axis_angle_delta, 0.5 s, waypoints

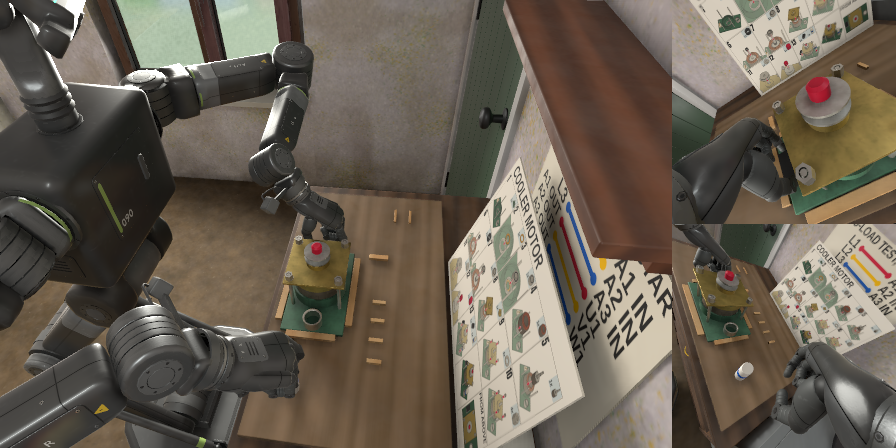R 394 -274 164, -1 0 -100, 81 58 -1, 9, tips 17 30 106, 18 65 108, 6 43 74, -10 40 66, -21 39 59. L 407 86 43, 0 -14 -99, -100 -3 0, 25, tips 15 -20 124, 15 -75 125, 6 -43 71, -10 -41 63, -21 -40 57. Base. Camera 546 -530 744, -13 70 -70, 99 15 -3

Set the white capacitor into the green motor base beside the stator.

right position: 0.0 0.0 0.0; gripper: 0.9; thumb: 0.0 0.0 0.0; index: 0.1 0.1 0.0; middle: 0.0 0.0 0.0; ring: 0.0 0.0 0.0; little: 0.0 0.0 0.0
left position: 0.0 0.0 1.1; gripper: 2.8; thumb: 0.0 0.3 0.0; index: 0.0 -0.2 0.0; middle: 0.0 0.0 0.3; ring: 0.0 0.0 0.2; little: 0.0 0.0 0.2
base: 0.0 0.0 0.0
